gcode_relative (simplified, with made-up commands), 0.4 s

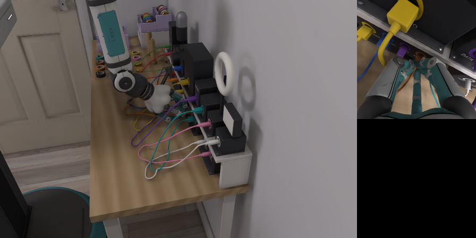R 658 -43 62, 73 9 -68, -24 -89 -38, 9, tips 0 -12 145, 10 -3 144, 7 10 144, -6 11 145, -12 -6 145. Base. Camera 470 -896 682, 16 78 -60, 97 -22 -2

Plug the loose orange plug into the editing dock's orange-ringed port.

G91 G1 X1.9 Y-0.4 Z3.8 A-0.4 B-2.2 C-0.5 S0.0
